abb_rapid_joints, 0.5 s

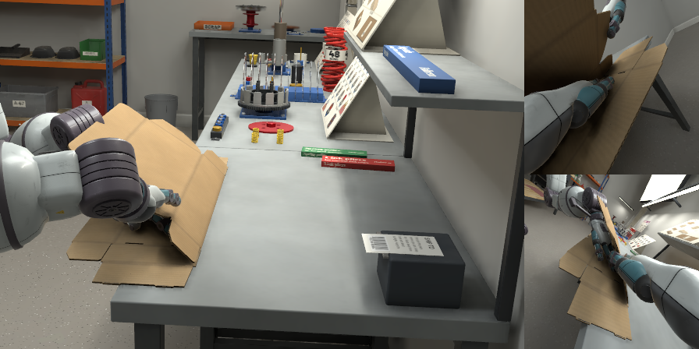R joints 49 51 -19 96 102 -74 -72, 654 -307 765, 11 26 -96, 10 96 27, 34, tips 71 128 91, 36 176 120, 6 190 126. L joints 37 14 -39 121 1 -68 7, 587 -72 700, 26 -2 -97, -79 57 -22, 35, tips 72 -128 92, 37 -177 119, 6 -189 126. Torso joints 389. Base. Camera 867 -1323 1221, -3 96 -29, 100 5 4
T_ROB_R: MoveAbsJ [49.4,51.4,-18.9,96.5,101.6,-73.5,-72.2], vmax, fine, tool0;
T_ROB_R: g_MoveTo 34.5;
T_ROB_R: Set_thumb [71.3,128.3,91.5];
T_ROB_R: Set_index [36.0,176.5,120.4];
T_ROB_R: Set_middle [6.4,189.9,125.5];
T_ROB_L: MoveAbsJ [36.7,13.7,-38.6,121.0,1.4,-68.1,7.3], vmax, fine, tool0;
T_ROB_L: g_MoveTo 35.0;
T_ROB_L: Set_thumb [72.3,-127.7,92.2];
T_ROB_L: Set_index [37.4,-177.3,119.2];
T_ROB_L: Set_middle [6.3,-189.0,126.1];
Set_torso [389.4];
Set_base [0.0,0.0,0.0];

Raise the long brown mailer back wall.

T_ROB_R: MoveAbsJ [55.4,50.2,-20.9,93.6,99.8,-76.5,-70.1], vmax, fine, tool0;
T_ROB_R: g_MoveTo 29.2;
T_ROB_R: Set_thumb [70.8,129.4,91.5];
T_ROB_R: Set_index [37.6,167.5,129.4];
T_ROB_R: Set_middle [6.2,189.8,125.4];
T_ROB_L: MoveAbsJ [39.0,12.7,-39.3,118.2,3.4,-74.6,6.2], vmax, fine, tool0;
T_ROB_L: g_MoveTo 20.0;
T_ROB_L: Set_thumb [72.0,-127.3,92.9];
T_ROB_L: Set_index [37.7,-163.7,132.0];
T_ROB_L: Set_middle [10.7,-173.6,140.8];
Set_base [0.1,0.0,0.0];
